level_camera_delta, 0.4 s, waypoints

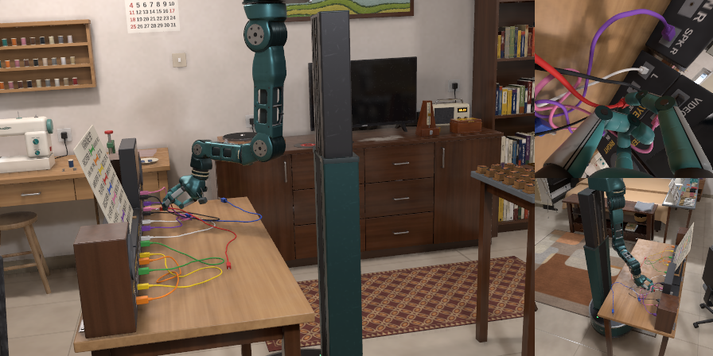R -374 564 2007, -79 60 -12, -60 -80 -9, 21, tips 0 30 105, 10 6 149, -13 8 150. Base. Camera 628, -1 23 97, 100 5 0

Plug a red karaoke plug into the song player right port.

R467526500500500500485t500500500i483490488m518489488 B500500500
